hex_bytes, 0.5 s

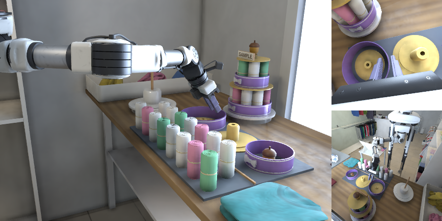R 177 349 1108, 49 84 22, 43 -1 -90, 24. Base. Camera 449, 0 31 95, 100 0 0

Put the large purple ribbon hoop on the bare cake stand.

7EA80088580B80E807C8E800800800
